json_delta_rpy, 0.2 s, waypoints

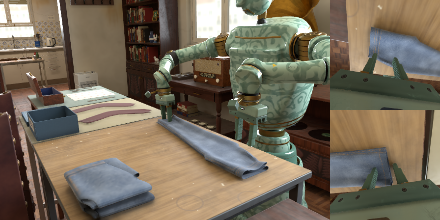R 458 -267 16, 0 10 -99, -1 -99 -10, 44. L 524 308 100, 0 -7 -100, 0 -100 7, 44. Base. Camera 1180 913 443, -50 -82 -27, -85 53 -4

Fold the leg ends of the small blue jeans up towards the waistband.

{"right": {"position": {"x": 0.4, "y": 0.0, "z": -1.6}, "rotation": {"roll": 0.0, "pitch": 0.0, "yaw": -0.5}, "grip": 0.36}, "left": {"position": {"x": -0.1, "y": 0.1, "z": -0.2}}, "base": {"forward": -0.1, "left": 0.0, "turn_left": 0.0}}
